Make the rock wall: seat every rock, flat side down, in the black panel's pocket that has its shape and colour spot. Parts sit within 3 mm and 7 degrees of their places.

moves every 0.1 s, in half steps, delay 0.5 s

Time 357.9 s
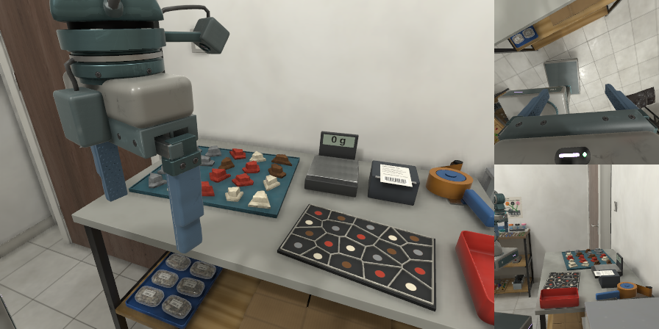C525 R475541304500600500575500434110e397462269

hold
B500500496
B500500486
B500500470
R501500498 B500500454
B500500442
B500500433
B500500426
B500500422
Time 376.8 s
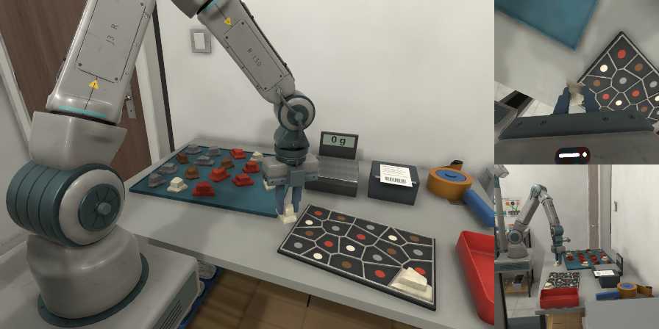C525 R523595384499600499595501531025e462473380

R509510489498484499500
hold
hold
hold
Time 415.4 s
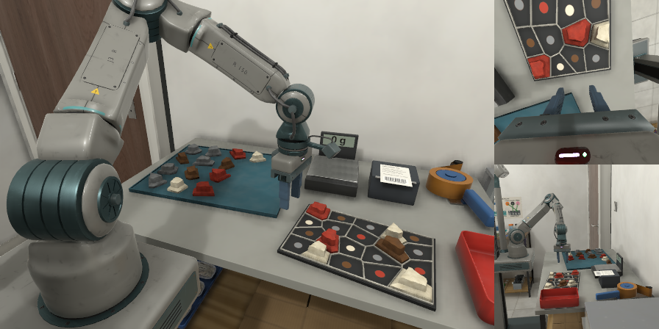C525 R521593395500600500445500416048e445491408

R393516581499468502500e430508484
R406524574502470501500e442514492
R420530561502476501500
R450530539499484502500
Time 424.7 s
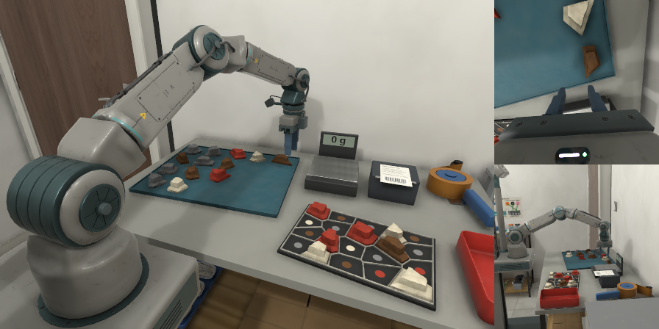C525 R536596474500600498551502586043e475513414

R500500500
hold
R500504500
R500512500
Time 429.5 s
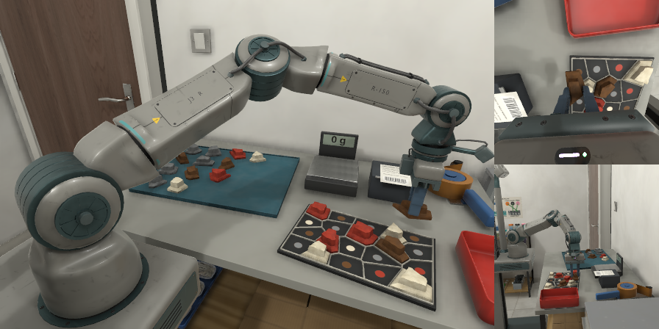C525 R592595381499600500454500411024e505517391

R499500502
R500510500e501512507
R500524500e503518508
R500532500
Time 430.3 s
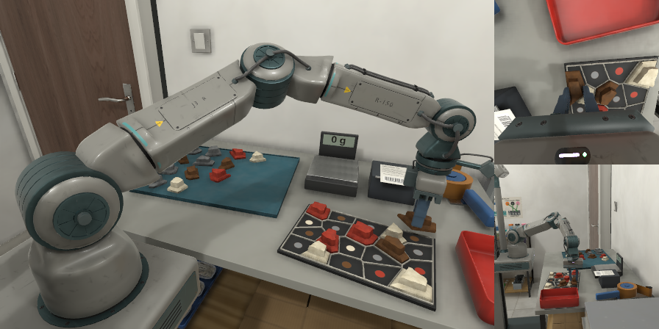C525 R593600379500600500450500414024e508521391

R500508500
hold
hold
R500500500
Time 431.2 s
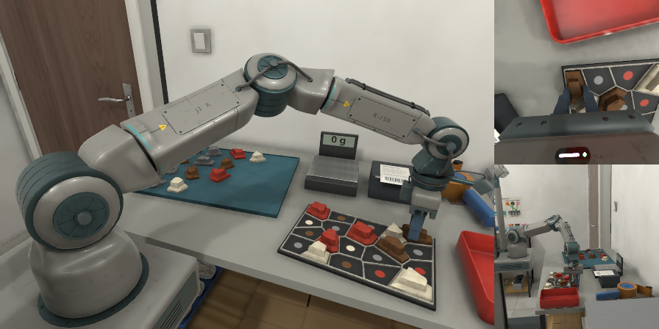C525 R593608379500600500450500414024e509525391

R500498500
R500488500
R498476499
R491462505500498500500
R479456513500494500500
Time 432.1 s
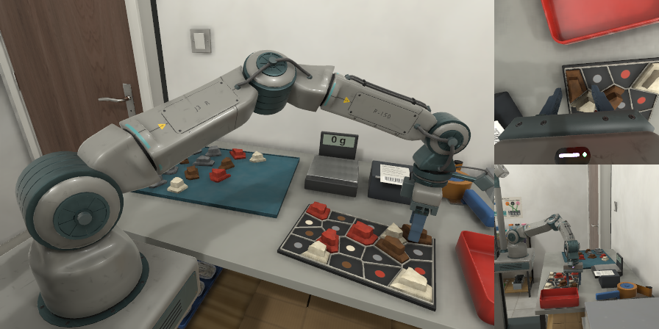C525 R593605379500600500449500414057e509524391

R384484577498462499500
R382486578500462500500e394446536
R382490578499460502500e397454529
R382492577499460502500e401458519
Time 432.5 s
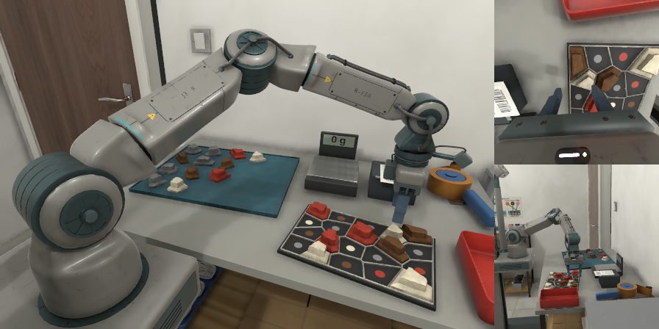C525 R582597387500600501460501408057e500515396

R382494577499462502500e403460511
R382496577499462502500e407466507
R383498579499462502500e411470504
R383500579500462500500e412474500
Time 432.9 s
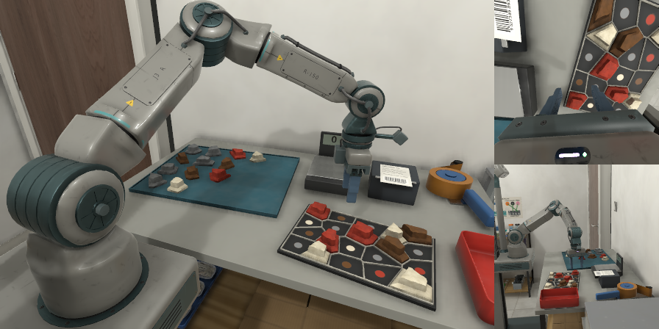C525 R555593405500600500491500400057e474501406

R382502577500462500500e417478495
R382504577499460502500e422484493
R382506577499460502500e427490496
R382508578500462500500
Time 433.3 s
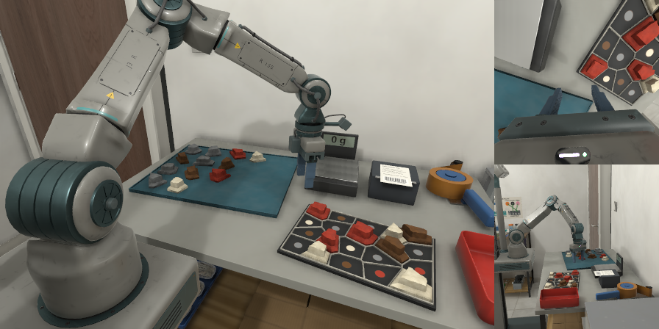C525 R531593421500600500518500402057e454493408

R382512577500462500500
R385516576500462500500
R395520567499466502500e449512506
R411526557499472502500e456518511
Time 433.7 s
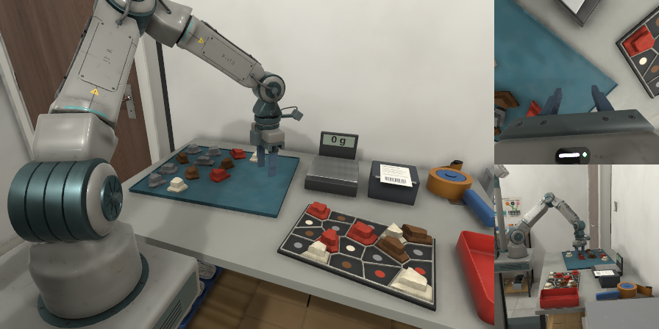C525 R507593437500600499545499411057e438490407

R441528539500480500500
R468524523502488501500
R488514508
R497506501
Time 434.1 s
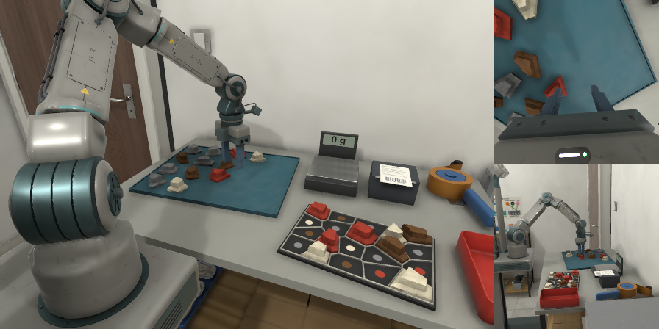C525 R484596452500600499567499426057e425490407

hold
hold
R501508498
R501518498
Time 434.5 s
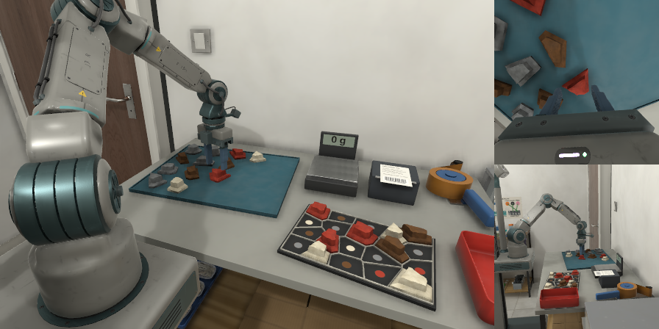C525 R475601458500600499574499433057e422493409

R501526498
R502528501
R500524500
R500518500
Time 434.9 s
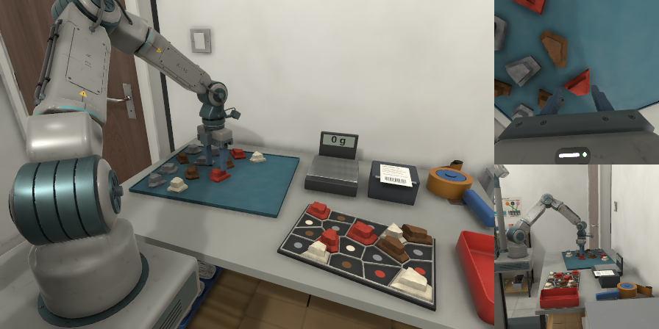C525 R475601458500600499574500433057e422493409

hold
hold
hold
R500500500500500500460
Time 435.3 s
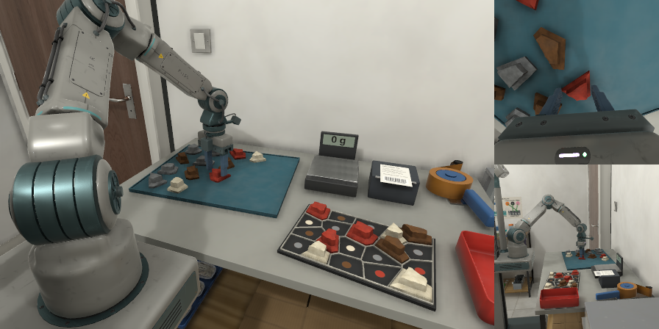C525 R475607458500600499574500433057e423495411

R500500500500500500460
R500502500500500500460
R500502500500500500490
R500502500500500500490
R500502500500500500490
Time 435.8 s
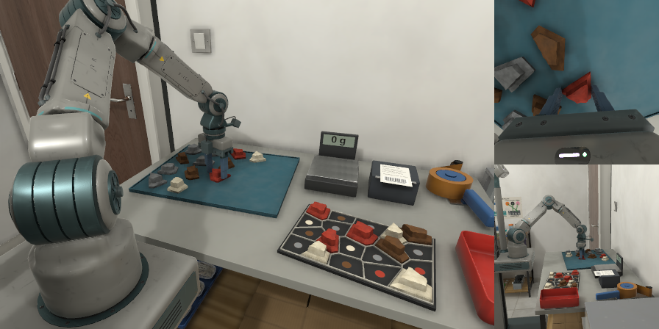C525 R475608458500600499574500433057e423496412

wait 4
R500490500
R503476499
R517464486500508500500
R537460466500518500500e507480484
R563464443500530500500
R585468424500540500500
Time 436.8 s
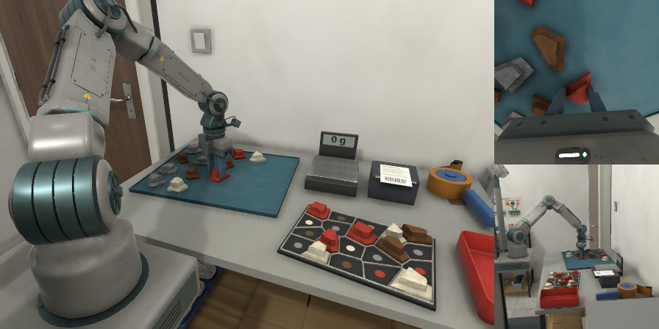C525 R475608458500600499574499433040e423496412

R599472411500548500500
R603476406500550500500e547486493
R604480404498552499500e549496498
R604484404498552499500e556500501
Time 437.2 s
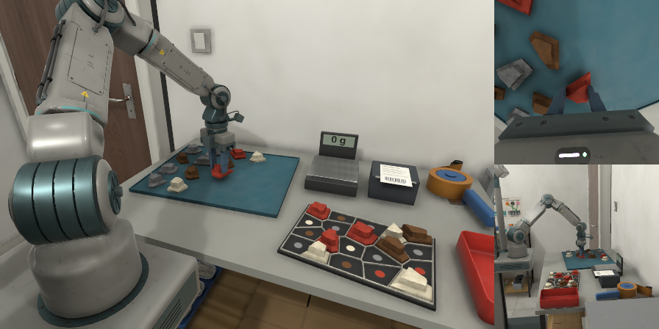C525 R479602455500600499570499428040e423493409

R607486403498552499500e565504501
R607488403500552500500e570508501
R607490403500552500500e576514501
R607490403500550500500e581520501
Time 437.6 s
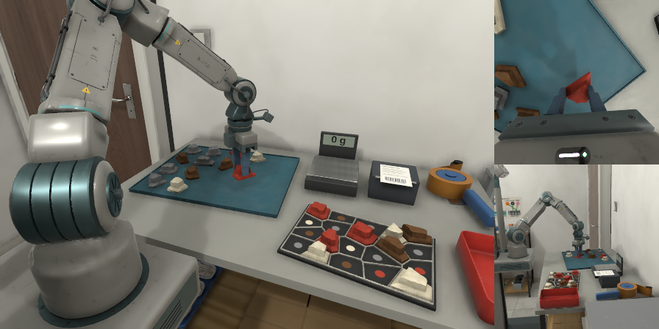C525 R498596437499600500544500410040e432488406

R605492402498550499500
R605496402498552499500
R605496402501552498500
R607498403501552498500e599538485
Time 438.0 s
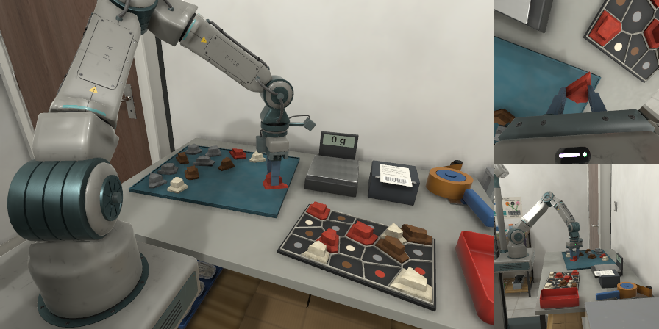C525 R519593417499600499508499400040e445489406

R605500402500552500500e599544481
R604504404500552500500e602550473
R605506402501552498500e602550463
R602508403501550498500e600552453
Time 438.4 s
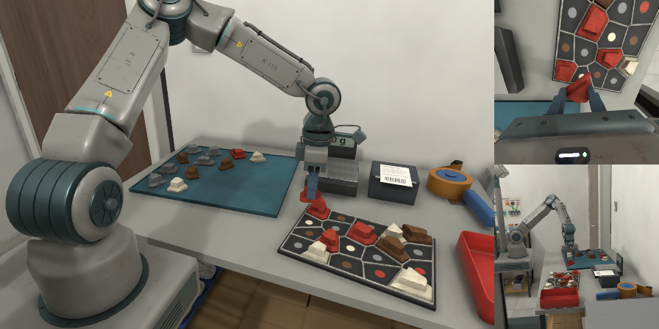C525 R541592397499600499471499404040e463494405

R594516413500546500500e591554449
R580522424500540500500e579552450
R556524448499528497500
R532522473499516497500
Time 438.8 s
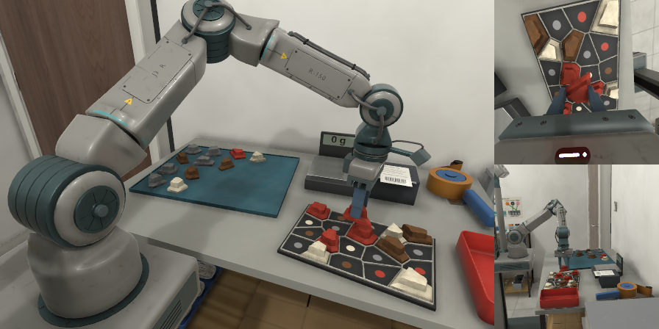C525 R562592377498600500438499422040e484502401

R510514492
hold
R500498500
hold
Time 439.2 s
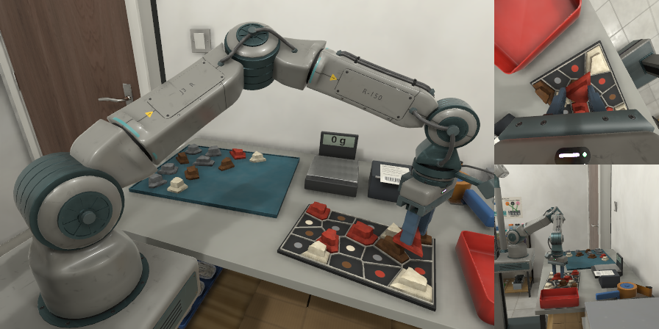C525 R582595359498600500416499446040e503514391

R500500500
R499512502
R497524501
R497534501
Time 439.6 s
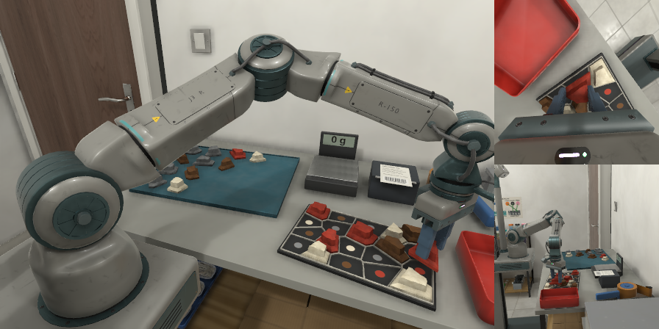C525 R586598355499600500412499453040e507517388

R500534500
R500530500
R500522500
R500514500
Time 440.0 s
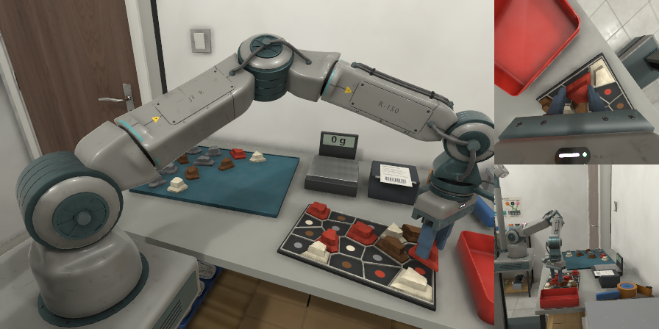C525 R586599355499600500412499452040e508517388

R500508500
R500504500
hold
hold
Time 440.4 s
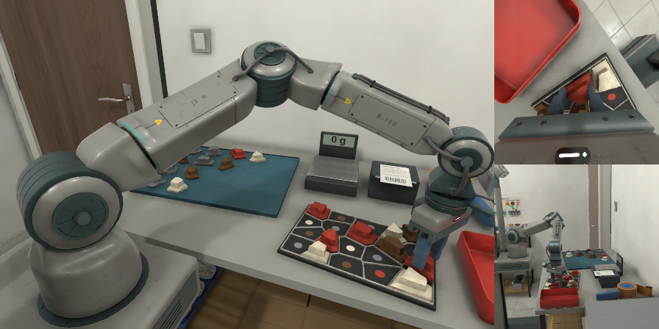C525 R586606355499600500412499452040e509521389

R500500500500500500513
hold
hold
hold
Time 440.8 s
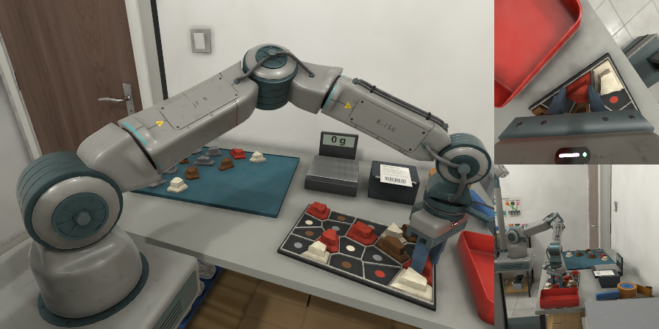C525 R586608355499600500412499452040e509521389

R500498500
R498488499
R497474501
R494462508500498500500e487482505
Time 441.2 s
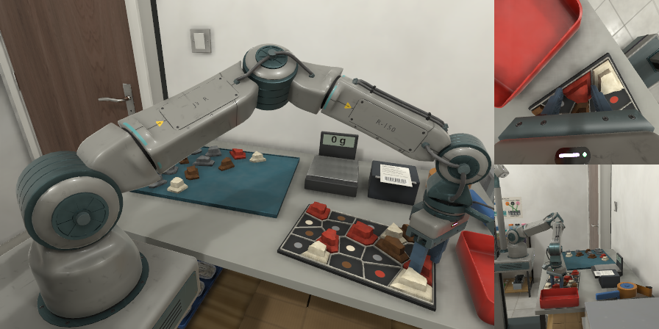C525 R586608355499600500412499452053e509521389

R488456521500494500500e479478513
R473460549500486500500e463472529
R459466576500478500500e446466542
R443474602500470500500e431466552
R435480616500466500500e423468555
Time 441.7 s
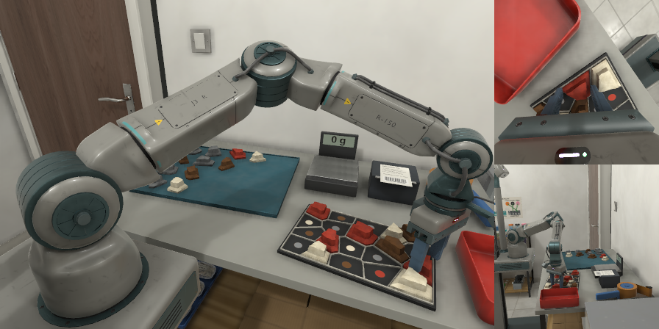C525 R585605355499600500412499452053e509520389

R432484623500466500500e419472554
R431486625499466502500e421478548
R431490625499464502500
R431492625500464500500
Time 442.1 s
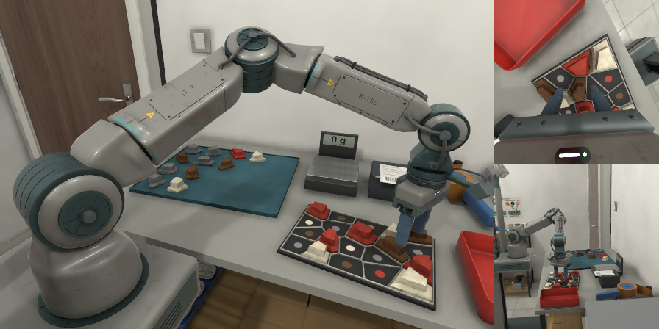C525 R578596370500600500420500440053e498512397

R430494622500464500500
R430496622500464500500e433496531
R431498625499464502500e439504529
R431500625501466503500e445506526
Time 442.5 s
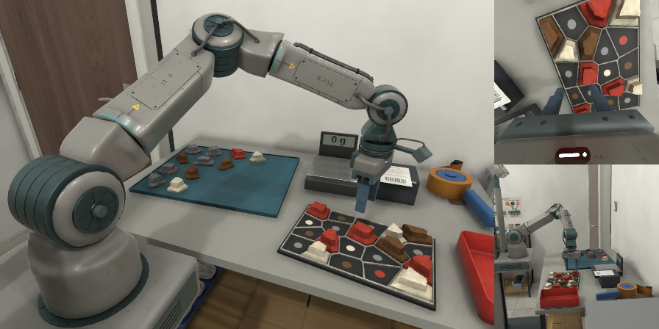C525 R565594392499600499435499424053e485508405

R431500625502466501500e448508523
R432502623500464500500e453512523
R429504624500464500500e459518523
R432504623500464500500e466524522
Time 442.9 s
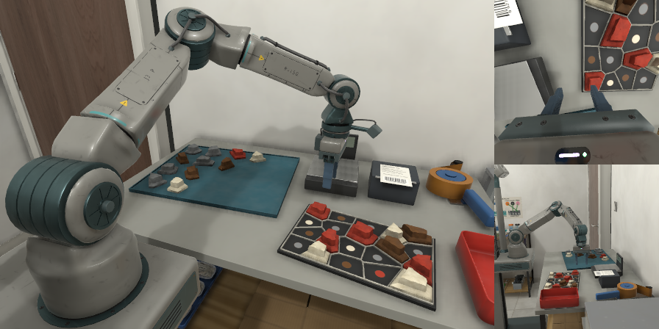C525 R551593418500600499457499410053e470505412

R430508622502464501500e472530523
R429510624502464501500
R431512625502464501500
R433516619500466500500
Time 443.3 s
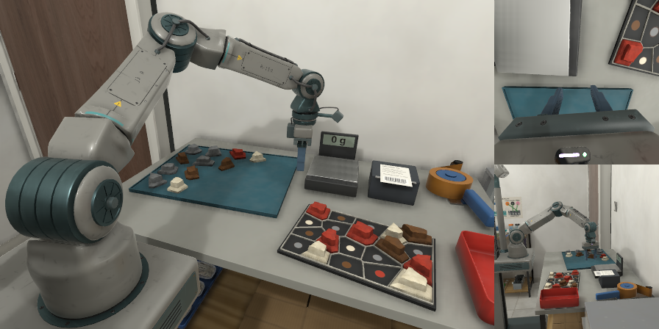C525 R537593444500600499481499402053e459507417

R438522608500468500500
R448526593502474501500
R465526563502482501500
R483524534502490501500
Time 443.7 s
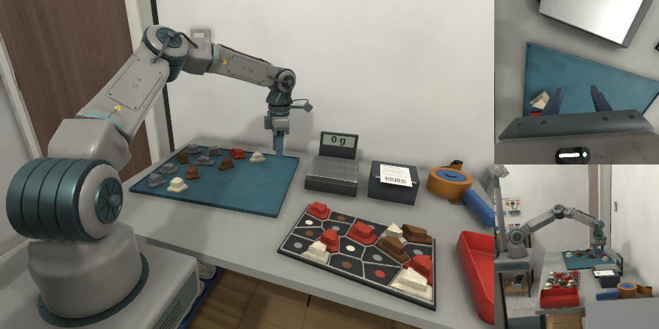C525 R521595473500600499510499401053e452515423

R494514513
hold
hold
hold
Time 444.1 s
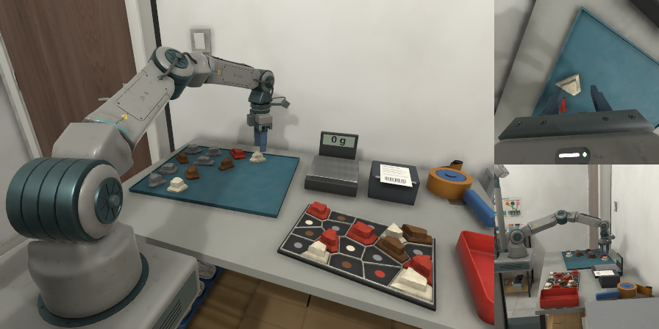C525 R510600492500600499529499404053e454526426

R501510498
R501518498
R503526499
R502528501
R500524500e496516505
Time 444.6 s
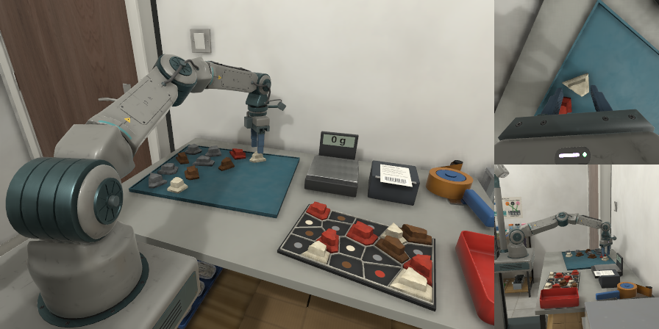C525 R510602493500600499530499405053e454528427

R500516500
hold
hold
hold
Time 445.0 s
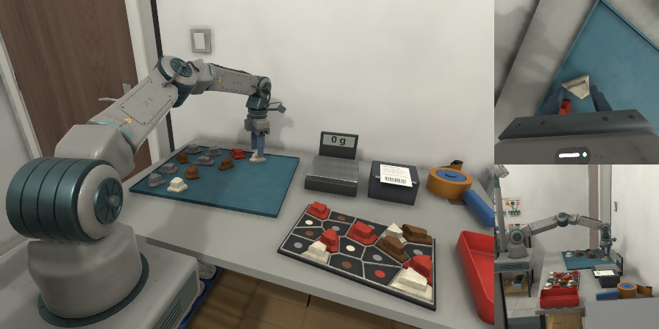C525 R510605493500600499530499405053e455529427

R500502500
hold
hold
R500502500500500500460
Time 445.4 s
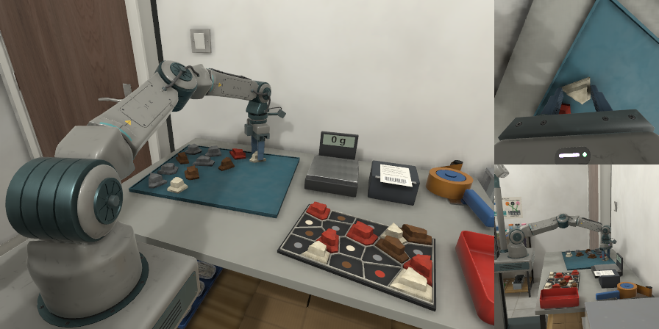C525 R510608493500600499530499405053e454532428

R500502500500500500460
R500502500500500500461
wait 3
R501488498
R502474496500498500500
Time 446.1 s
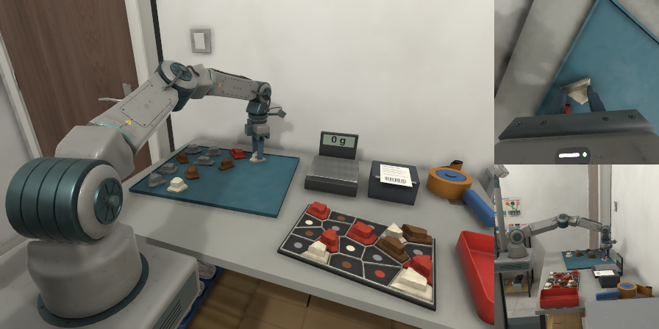C525 R510608493500600499530500405038e454532428

R505460478500486500500
R512454453500472500500
R523456420500454500500
R530460395500438500500
R532468379500428500500e488410459
R535472373498424499500e496416455
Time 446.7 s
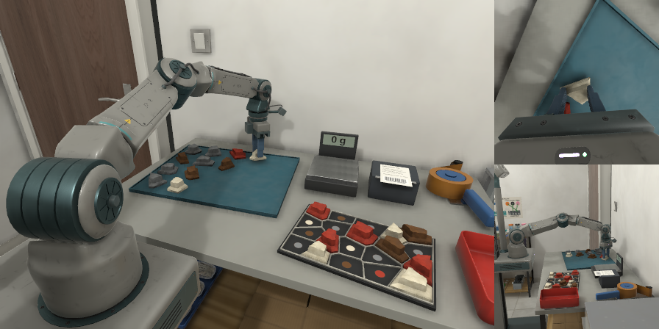C525 R510605493500600499532500405038e454530428

R536478371498424499500e510420449
R537482370498424499500e521422444
R537488368500424500500e527428440
R537490370498422499500
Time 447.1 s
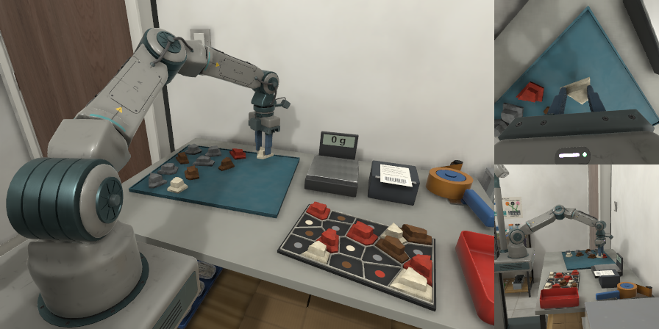C525 R515597475500600500563500422038e450515423

R534492371498422499500
R537496370498422499500
R537500370500424500500
R536506371499424502500
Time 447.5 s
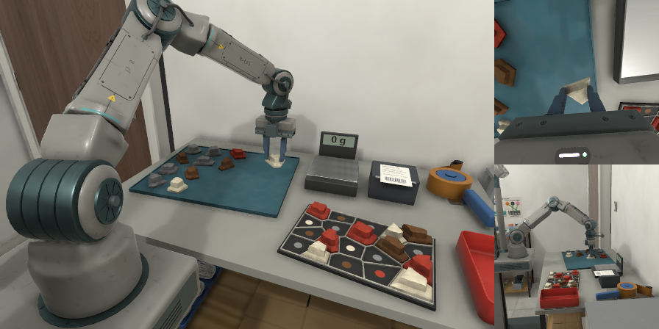C525 R522593449500600500594500466038e452497412

R532514380500430500500e544474441
R527522396500438500500
R519526429498458499500
R511526461498476499500
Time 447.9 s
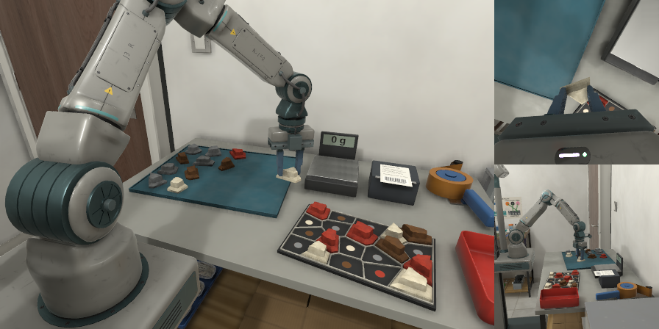C525 R529592422500600499598500521038e459485398

R504516486500490500500
R502506496
hold
hold
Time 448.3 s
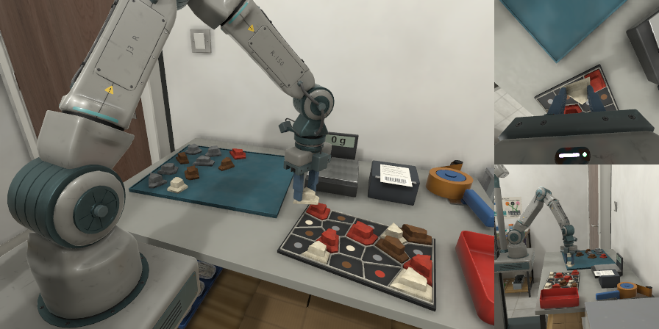C525 R535596397500600500576500565038e471479384

R500512500
R498526499
R498536499
R500534500
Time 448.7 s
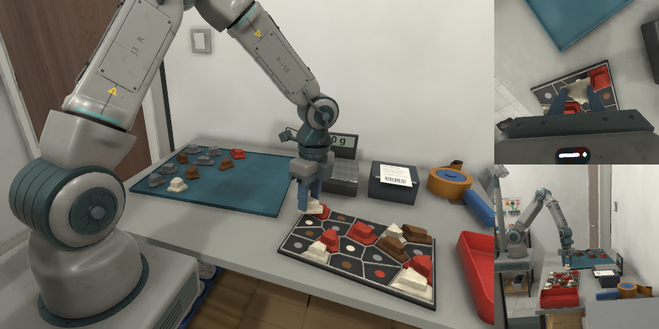C525 R536598395500600500573500568038e473479384

R500530500
R500522500
R498516499
R500508500
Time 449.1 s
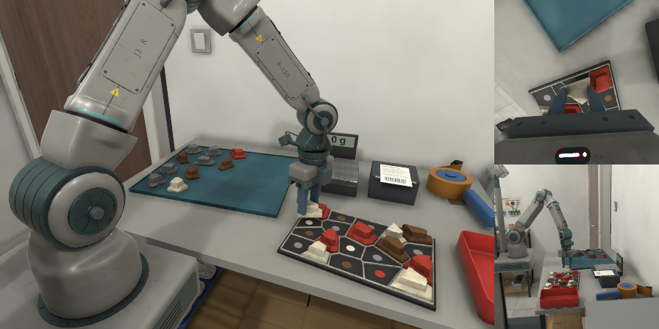C525 R536602395500600499573500568038e474480384

R500504500
hold
hold
R500502500500500500510
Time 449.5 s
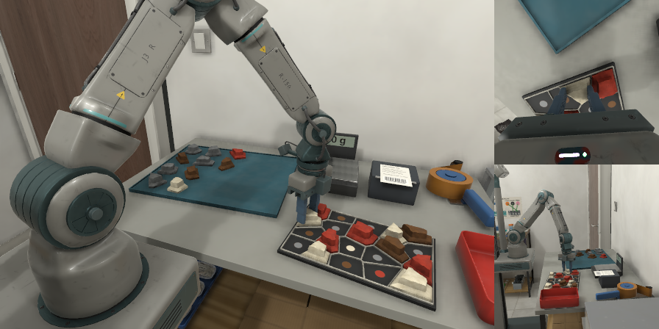C525 R535608396500600499573500568038e477483386

hold
hold
hold
R500494500
R500482500
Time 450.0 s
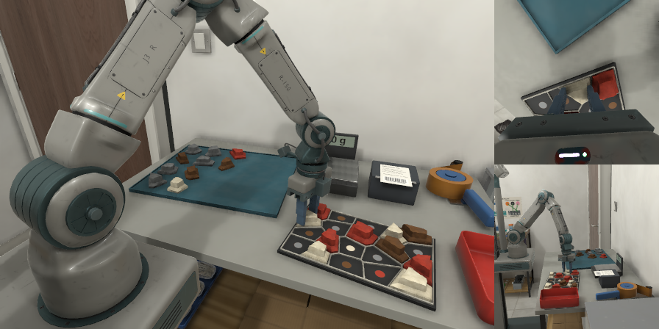C525 R535608396500600499573500568038e478484386

R496466505
R491454511500504500500e468482499
R478452534500514500500
R460458565500524500500
